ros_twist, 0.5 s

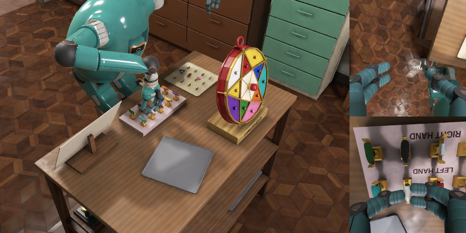R 430 -319 61, 0 0 -100, 16 99 0, 7, tips 0 -13 130, 12 11 131, -12 11 131. L 362 379 211, 0 -1 -100, 2 -100 1, 60, tips 0 39 145, 12 -38 146, -12 -38 146. Base. Camera 1063 -1255 1090, -35 64 -68, 87 50 2

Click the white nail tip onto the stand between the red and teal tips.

right_twist: {linear: {x: 0.000, y: 0.000, z: -0.008}, angular: {x: 0.00, y: 0.00, z: 0.00}}
right_gripper: {position: 0.000}
right_thumb: {thumb_x: 0.000, thumb_y: 0.000, thumb_z: 0.000}
right_index: {index_x: 0.000, index_y: 0.000, index_z: 0.000}
right_middle: {middle_x: 0.000, middle_y: 0.000, middle_z: 0.000}
left_twist: {linear: {x: 0.000, y: 0.000, z: 0.000}, angular: {x: 0.00, y: 0.00, z: 0.00}}
left_gripper: {position: 0.060}
left_thumb: {thumb_x: 0.000, thumb_y: 0.000, thumb_z: 0.000}
left_index: {index_x: 0.000, index_y: 0.000, index_z: 0.000}
left_middle: {middle_x: 0.000, middle_y: 0.000, middle_z: 0.000}
cmd_vel: {linear: {x: 0.000, y: 0.000}, angular: {z: 0.000}}
